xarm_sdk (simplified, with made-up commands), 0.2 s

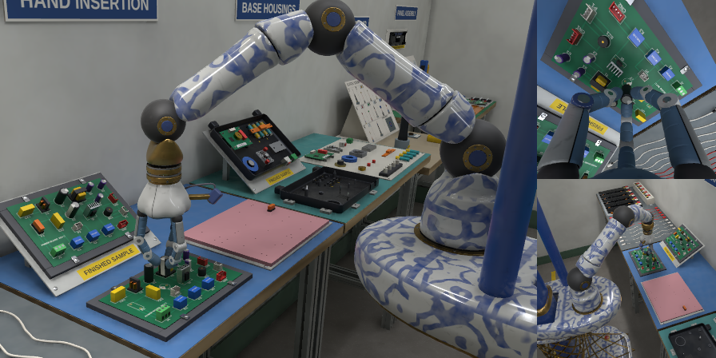R 447 381 59, 0 -1 -100, -40 92 0, 14, tips 0 -15 146, 13 7 147, -13 7 147. Base. Camera -248 958 510, 60 -74 -31, -77 -64 5
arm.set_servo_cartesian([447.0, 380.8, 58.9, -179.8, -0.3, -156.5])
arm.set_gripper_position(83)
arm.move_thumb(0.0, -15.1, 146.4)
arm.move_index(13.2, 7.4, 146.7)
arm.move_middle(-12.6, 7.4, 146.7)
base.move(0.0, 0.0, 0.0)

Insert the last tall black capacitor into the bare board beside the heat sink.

arm.set_servo_cartesian([447.3, 382.4, 44.5, -180.1, 0.0, -155.7])
arm.set_gripper_position(0)
arm.move_thumb(0.0, -12.0, 145.0)
arm.move_index(8.5, 4.9, 144.4)
arm.move_middle(-8.0, 4.9, 144.4)
base.move(0.0, 0.1, 0.0)
